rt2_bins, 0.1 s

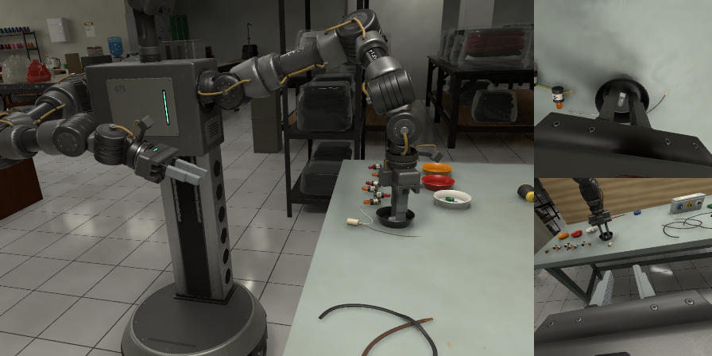R 411 290 141, -6 94 -35, 100 8 3, 36. L 282 719 18, 0 0 -100, 96 29 0, 22. Camera 1174 671 424, -90 -27 -33, -26 96 -5

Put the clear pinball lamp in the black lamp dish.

0 128 128 128 128 128 128 172 128 128 128 128 128 128 204
